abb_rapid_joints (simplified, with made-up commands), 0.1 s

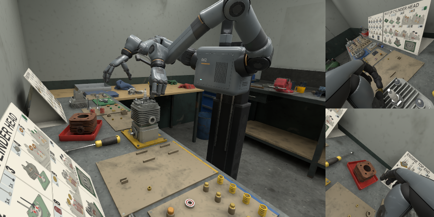R joints 91 109 -89 133 74 -57 57, 526 -330 232, -2 0 -100, 99 -10 -2, 96, tips 17 -21 118, 30 113 120, 6 114 121, -19 114 117. L joints 132 27 -114 107 105 -80 161, 531 -11 195, 16 -6 -99, -36 -93 0, 0, tips 17 -34 107, 25 -55 109, 6 -44 67, -13 -42 59. Torso joints 669. Base. Camera 977 584 379, -62 -73 -29, -77 64 4
T_ROB_R: MoveAbsJ [90.7,109.1,-89.4,133.1,74.1,-57.0,57.3], v10, fine, tool0;
T_ROB_R: g_MoveTo 96.0;
T_ROB_R: Set_thumb [17.1,-20.6,117.8];
T_ROB_R: Set_index [29.8,113.0,119.7];
T_ROB_R: Set_middle [5.6,114.5,120.6];
T_ROB_R: Set_ring [-18.7,114.2,116.8];
T_ROB_L: MoveAbsJ [132.0,27.3,-114.4,106.8,105.3,-80.1,161.5], v10, fine, tool0;
T_ROB_L: g_MoveTo 0.0;
T_ROB_L: Set_thumb [16.7,-34.2,107.5];
T_ROB_L: Set_index [24.6,-54.5,109.1];
T_ROB_L: Set_middle [5.6,-44.0,67.3];
T_ROB_L: Set_ring [-13.4,-41.6,59.3];
Set_torso [669.1];
Set_base [0.0,0.0,0.0];

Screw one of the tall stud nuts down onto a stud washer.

T_ROB_R: MoveAbsJ [90.8,109.1,-89.4,133.2,74.0,-57.1,57.4], v10, fine, tool0;
T_ROB_R: Set_thumb [17.0,-20.4,117.9];
T_ROB_R: Set_index [30.0,112.9,119.7];
T_ROB_R: Set_middle [5.6,114.7,120.8];
T_ROB_R: Set_ring [-18.4,114.4,116.7];
T_ROB_L: MoveAbsJ [132.8,29.4,-114.6,108.8,105.2,-80.2,161.2], v100, fine, tool0;
T_ROB_L: Set_thumb [17.1,-36.2,106.9];
T_ROB_L: Set_index [24.6,-52.4,108.0];
T_ROB_L: Set_middle [5.6,-43.9,66.8];
T_ROB_L: Set_ring [-13.5,-41.5,59.5];
